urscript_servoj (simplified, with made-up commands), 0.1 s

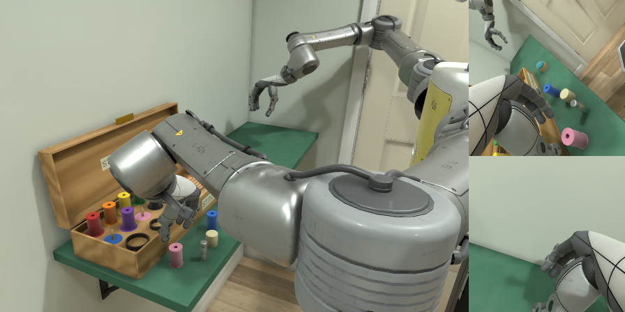R joints 89 94 -86 117 -118 57 -101, 593 -371 167, 18 8 -98, 92 -36 14, 47, tips 13 19 134, 25 82 136, 7 82 136, -12 83 132. L joints 59 81 -57 111 122 -55 -72, 586 294 92, 26 -10 -96, 16 99 -6, 38, tips 14 -23 134, 25 -78 135, 7 -78 136, -11 -78 131. Torso joints 621. Base. Camera 296 808 498, 29 -87 -39, -95 -32 3
right: servoj([1.5489, 1.6391, -1.5053, 2.0423, -2.0609, 0.9959, -1.7624])
right: rq_move(140)
right: set_thumb([0.013, 0.019, 0.134])
right: set_index([0.025, 0.082, 0.136])
right: set_middle([0.007, 0.082, 0.136])
right: set_ring([-0.012, 0.083, 0.132])
left: servoj([1.0316, 1.4155, -0.9980, 1.9359, 2.1369, -0.9556, -1.2528])
left: rq_move(161)
left: set_thumb([0.014, -0.023, 0.134])
left: set_index([0.025, -0.078, 0.135])
left: set_middle([0.007, -0.078, 0.136])
left: set_ring([-0.011, -0.078, 0.131])
set_torso([0.621])
set_base([0.000, 0.000, 0.0000])

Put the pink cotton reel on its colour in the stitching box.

right: set_thumb([0.014, 0.019, 0.134])
left: servoj([1.0210, 1.3961, -0.9882, 1.9071, 2.1609, -0.9982, -1.3223])
left: set_thumb([0.014, -0.024, 0.134])
set_base([0.000, 0.000, -0.0003])
